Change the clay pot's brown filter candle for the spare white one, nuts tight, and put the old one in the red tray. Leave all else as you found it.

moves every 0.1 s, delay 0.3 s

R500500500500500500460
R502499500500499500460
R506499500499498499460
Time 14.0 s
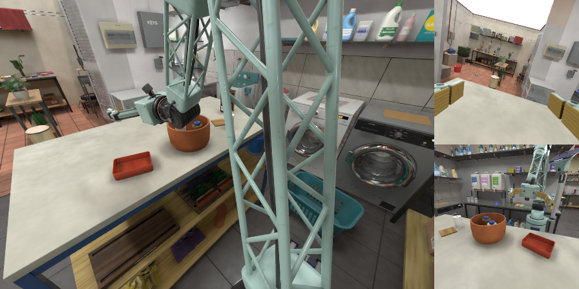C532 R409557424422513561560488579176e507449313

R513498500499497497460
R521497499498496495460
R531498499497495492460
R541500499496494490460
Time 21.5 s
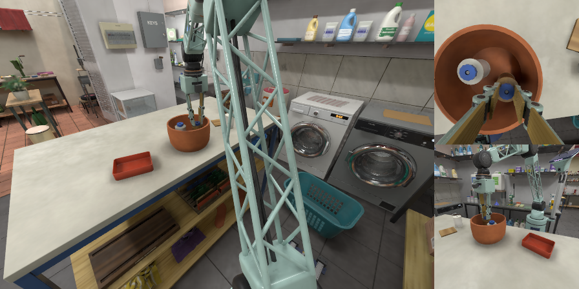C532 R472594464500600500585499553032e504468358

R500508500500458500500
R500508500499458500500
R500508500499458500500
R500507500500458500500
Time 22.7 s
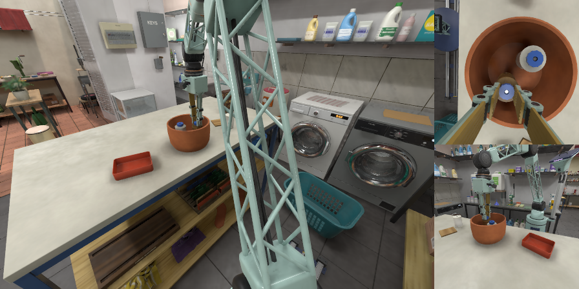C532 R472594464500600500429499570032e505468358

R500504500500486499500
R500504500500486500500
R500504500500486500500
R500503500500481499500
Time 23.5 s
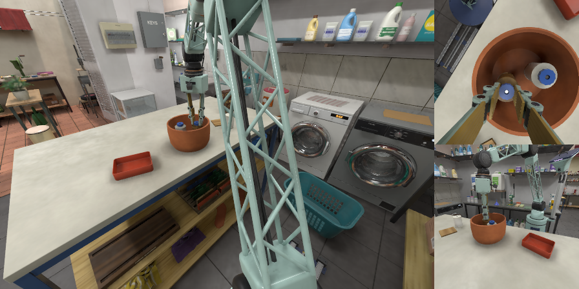C532 R473594464500600500404500528032e505468358

R500500500500461499500
R500500500500471499500
R500500500500480499500
R500500500500485499500
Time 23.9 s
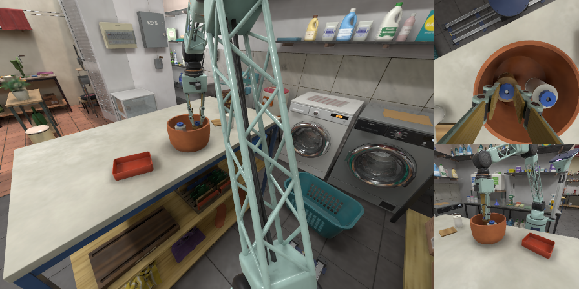C532 R473594464499600500404500472032e505468358

R500500500500486499500
R500500500500505500500
hold
hold
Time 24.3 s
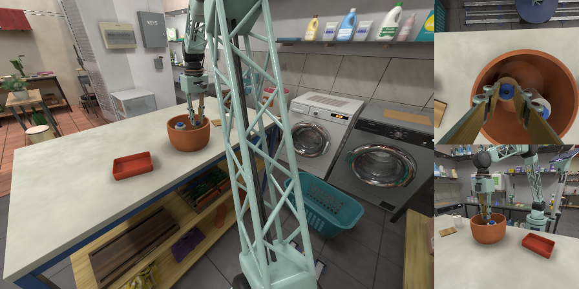C532 R473594464499600500419499441032e505468358

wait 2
R500507500500500500490
R500513500500499500500
R500515500500492500500
R500515500500484500500
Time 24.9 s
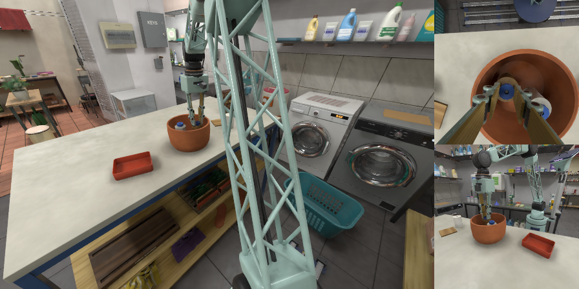C532 R473594464499600500417499444032e505468358

R500515500500480500500
R500515500500479500500
R500515500500479500500
R500515500500480500500
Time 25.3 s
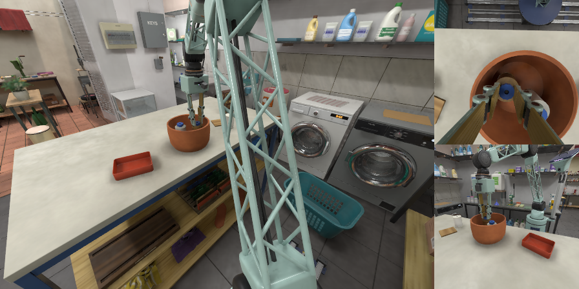C532 R472594464499600500424499435032e505469359

R500515500500480500500
R500515500500481500500
R500515500500487500500
hold
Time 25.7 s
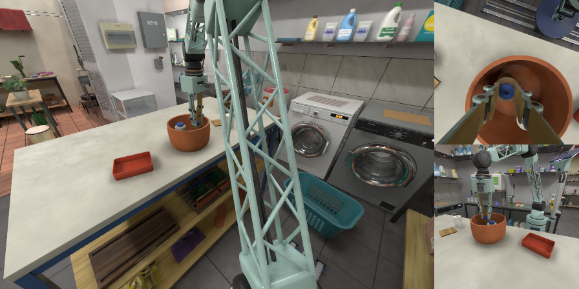C532 R472594464499600500446499416032e505469359

hold
R500508500
R500503500
R500501500
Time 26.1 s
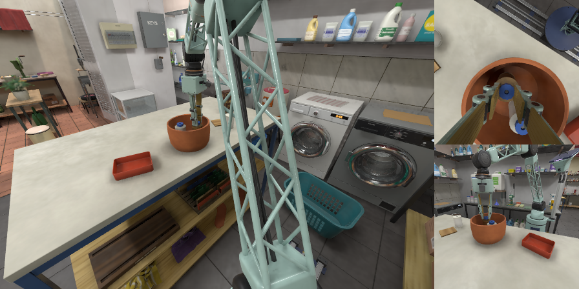C532 R472594464499600500463499407032e505469359

R500501500500497500500
R500501500500483500500
R500501500501468500500
R500501500501461500500
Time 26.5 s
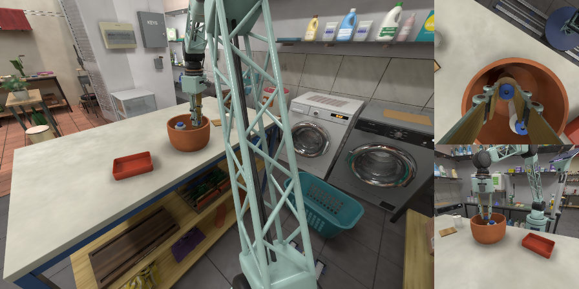C532 R473594464499600500463499407032e505468358

R500501500501460500500
R500501500501459500500
R500501500501459500500
R500501500501459500500
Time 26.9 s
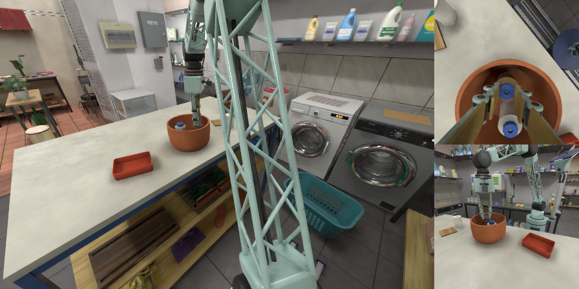C532 R473594464499600499501499400032e505469358

R500501500501459501500
R500501500501460501500
R500501500501460501500
R500501500501459501500
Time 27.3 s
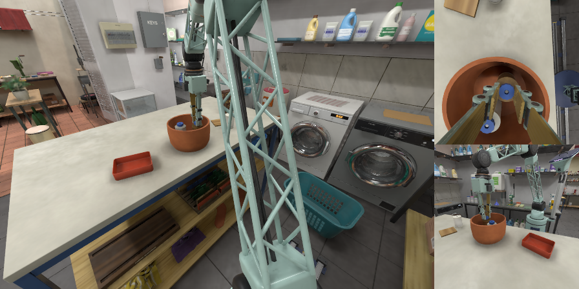C532 R473594464500600499557499418032e505469358

R500501500501459501500
R500501500501460501500
R500501500501465502500
R500501500501479502500
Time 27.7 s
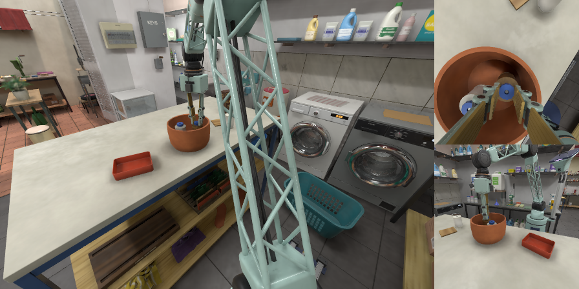C532 R473594464500600499594499465032e505469358

hold
hold
R500501500501501502514
hold
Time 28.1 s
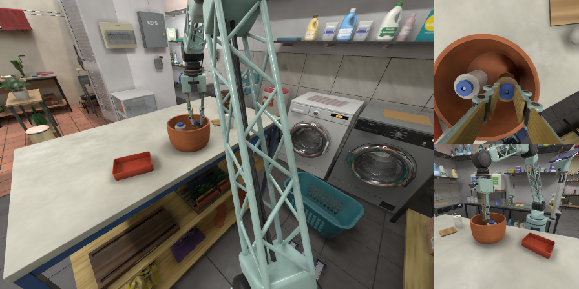C532 R473594464501600499599499512032e504469358

hold
hold
hold
R500499500500512501500
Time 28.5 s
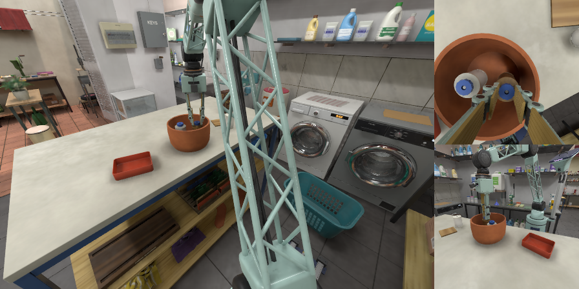C532 R472594464501600500599500513040e504469358

R500500500500529500500
R500500500500539500500
R499500500500541500500
R500500500500541500500
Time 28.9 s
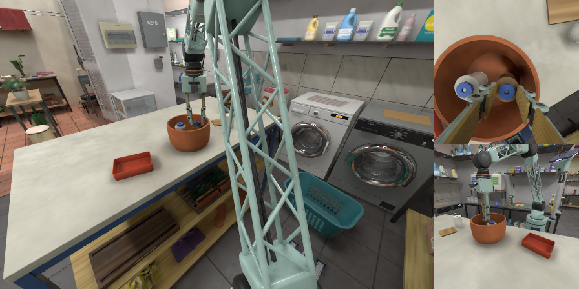C532 R473594464499600500600501500047e505468358

R500500500499541500500
R500500500499541500500
R500500500500541500500
R500500500500541500500
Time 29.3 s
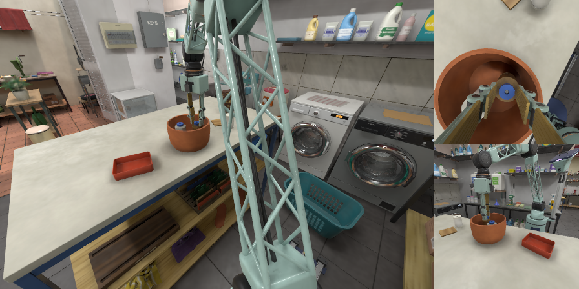C532 R472594464499600500582501443047e505468358

R500500500500541500500
R500500500499541500500
R500500499499541500500
R500500500500541500500
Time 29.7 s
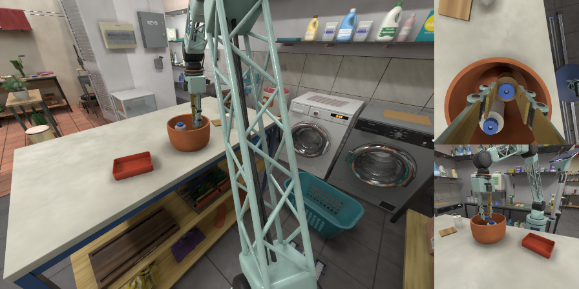C532 R472594464499600500535500406047e505468358

R500500500500541500500
R500500500500541500500
R500500501500541500500
R500500500499541500500
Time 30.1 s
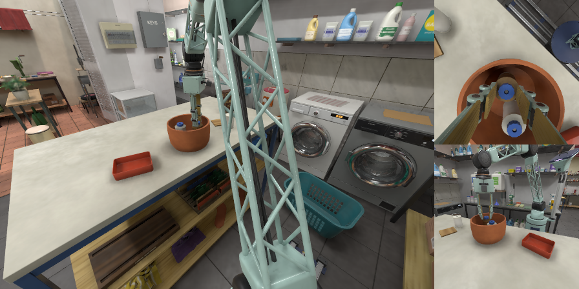C532 R472594464499600500475500403047e505468358

R500500500499541500500
R500500500500541500500
R500500500500541500500
R500500500500541500500
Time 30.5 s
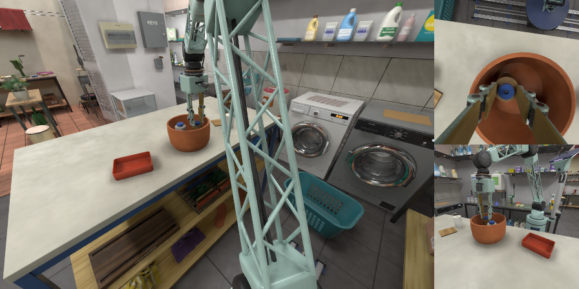C532 R472594464499600500424499435047e505468358

R500500500499541500500
R500500500499541500500
R500500500500541500500
R500501500500541500500
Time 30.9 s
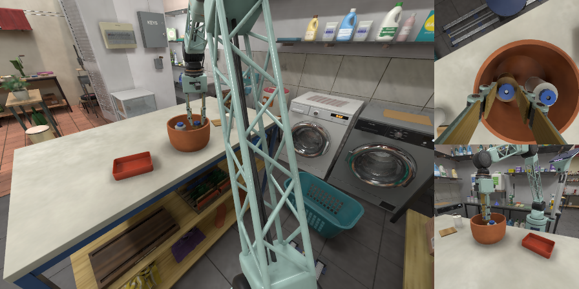C532 R472594464499600500400499490047e505468357

R500500500500541500500
R500500500500541500500
R500500500499541500500
R500500500499541500500
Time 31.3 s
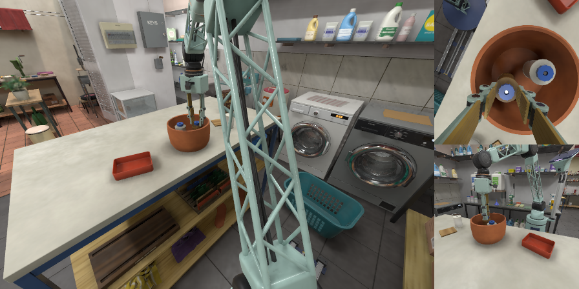C532 R472594464499600500413499549047e505468358

R500500501500541500500
R500500499500541500500
R500499499500541500500
R500500500500541500500
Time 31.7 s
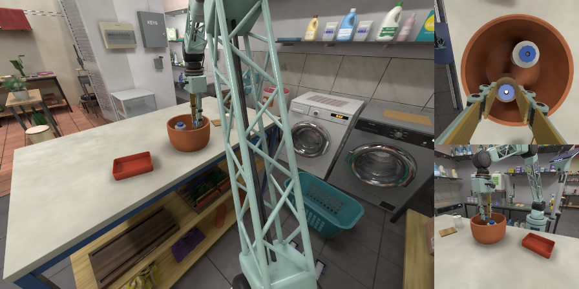C532 R472594464499600500457500590047e505469358

R500500500500541500500
R500500500500541500500
R500500501499541500500
R500500500499541500500
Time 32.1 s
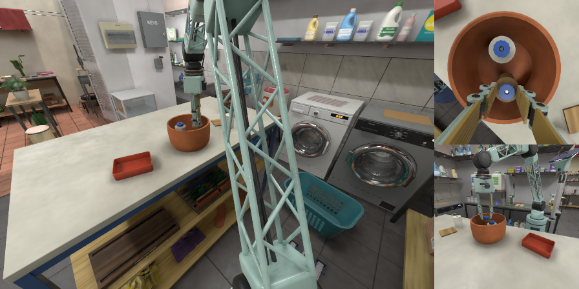C532 R472594464499600500516500599047e505468358

R500501500500541500500
R500500499500540500500
R500499500500529500500
hold
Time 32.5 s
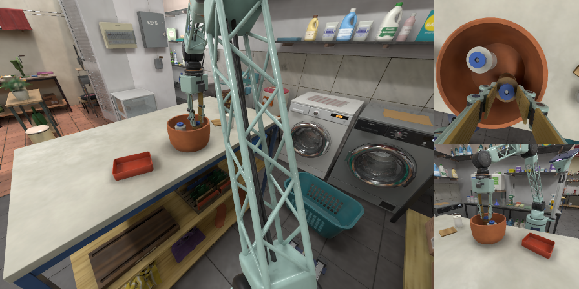C532 R472594464499600500570501571047e505469358

R500500500500502500500
R500501500500500500479
hold
R500500500
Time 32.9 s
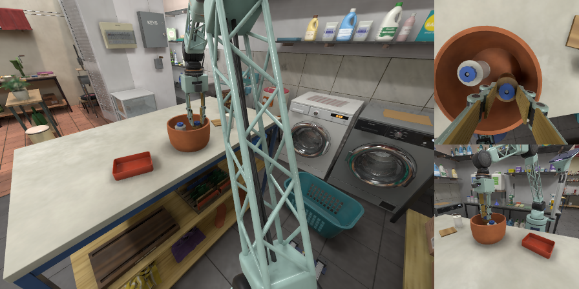C532 R472594464499600500590501544047e505468358

hold
hold
hold
hold
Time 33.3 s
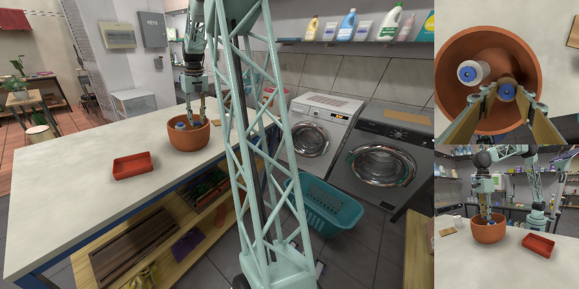C532 R472594464499600500590501544047e505468358

hold
hold
hold
R500500500500499500500
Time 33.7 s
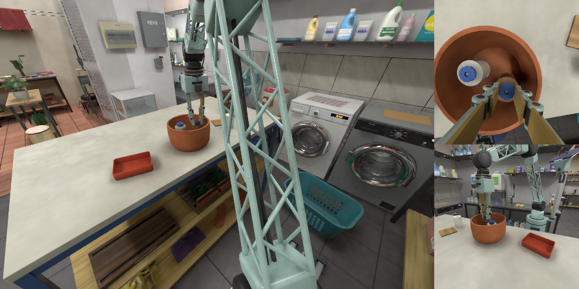C532 R473594464499600500590501544034e505468358

R500500500500488500500
R500500500500472500500
R500500500500461500500
R500500500500459500500
R500500500501459500500
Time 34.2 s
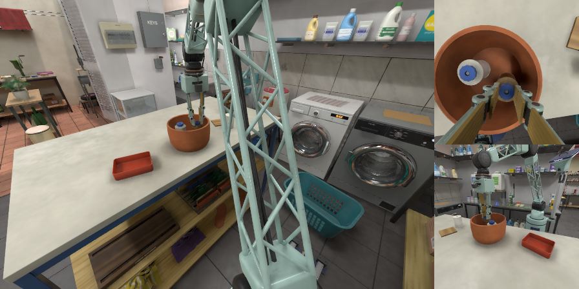C532 R473594464499600500587501550034e505468358

R500500500501459500500
R500500500501459500500
R500500500501459500500
R500500500501459501500
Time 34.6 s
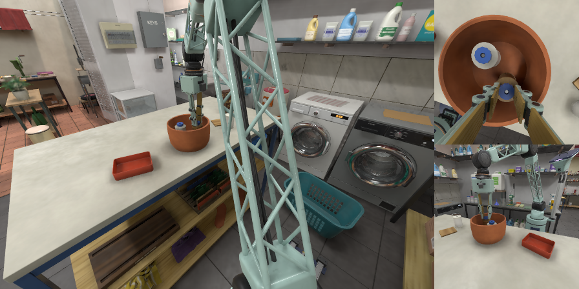C532 R473594464500600500544501590034e505469358

R500500500501459501500
R500500500501459501500
R500500500501459501500
R500500500501459501500
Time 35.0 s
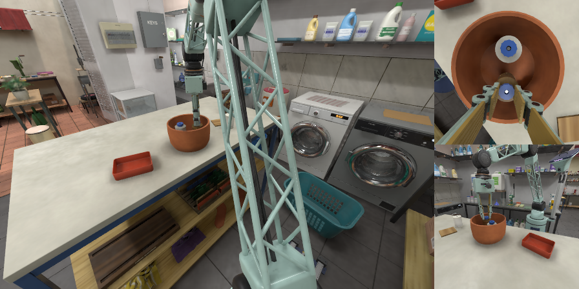C532 R473594464500600499485501599034e505469358

R500500500501459501500
R500500500501458501500
R500500500501459501500
R500500500501459501500
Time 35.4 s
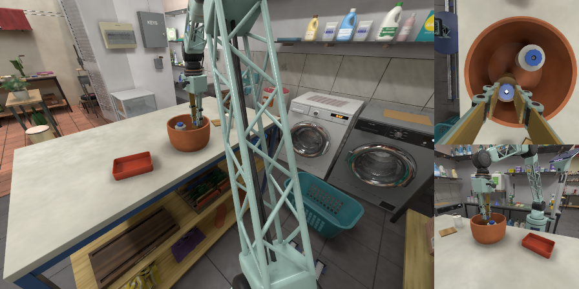C532 R473594464500600499431501573034e505469358

R500500500500459502500
R500500500500459502500
R500500500500459502500
R500500500500459502500
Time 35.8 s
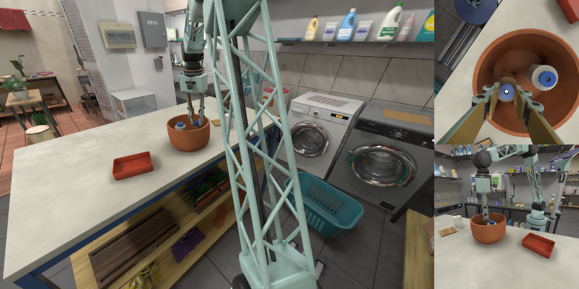C532 R473594464501600500402501520034e504469358

R500500500500459502500
R500500500500459502500
R500500500500459502500
R500500500499459501500
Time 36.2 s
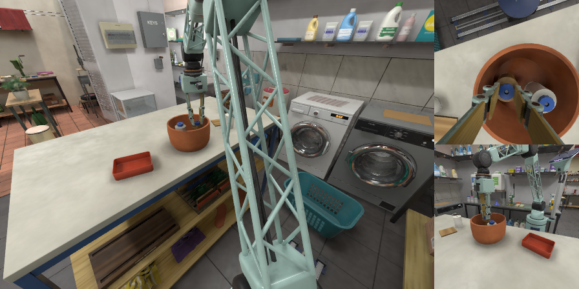C532 R473594464501600500408501460034e504468358

R500500500499459501500
R500500500499459501500
R500500500499459501500
R500500500499458500500
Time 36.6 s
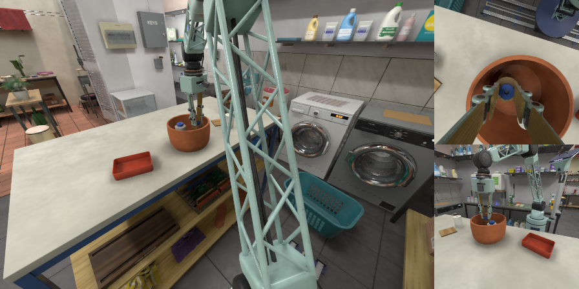C532 R472594464500600501448501415034e505468357

R500500500499458500500
R500500500499459500500
R500500500499459500500
R500500500500459500500
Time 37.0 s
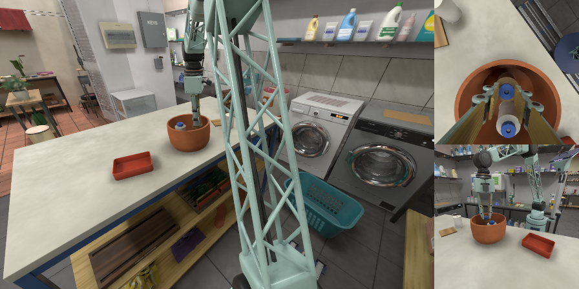C532 R473594464500600501506501400034e505468357

R500500500500459500500
R500500500500459500500
R500500500500459500500
R500500500500459500500
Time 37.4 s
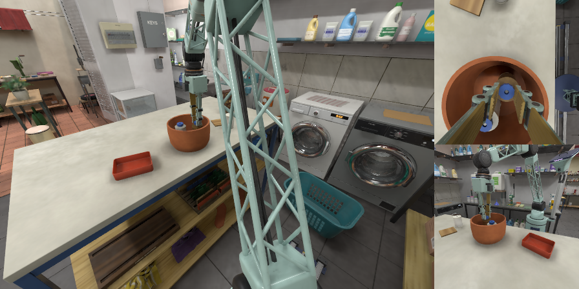C532 R473594464499600501562501422034e505468357

R500500500500459499500
R500500500501459500500
R500500500500471500500
R500500500500487500500
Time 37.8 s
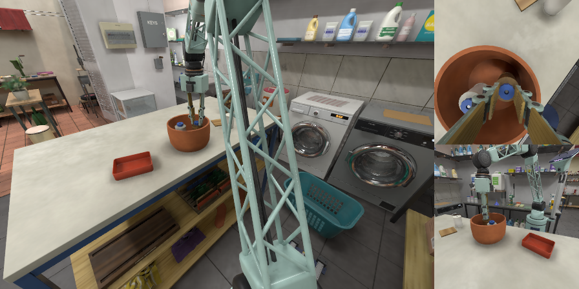C532 R473594464499600500596501471034e505468358

hold
hold
R500500500501500500513
hold
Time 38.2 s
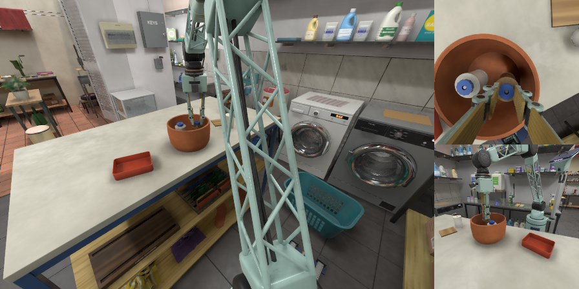C532 R473594464499600499599501513034e505468358

hold
hold
R500500500500501500500
R500500500500513500500
